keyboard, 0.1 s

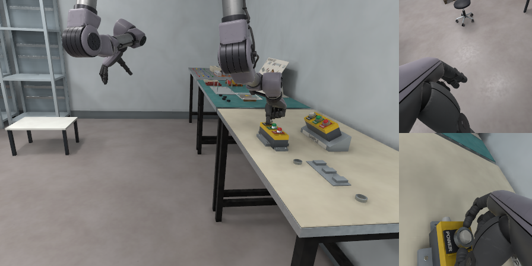R 327 348 1135, 0 100 0, 50 0 86, 19, tips 15 23 109, 23 70 110, 5 44 74, -11 40 65, -27 38 59. L -375 188 1274, 23 92 33, 95 -28 13, 96, tips 15 12 123, 26 -105 124, 5 -106 125, -16 -106 122, -40 -102 103. Base. Camera 1211, 1 34 94, 100 -4 0

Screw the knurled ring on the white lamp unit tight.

R> e1 x9 thumb 0 4 0 index 0 -1 0
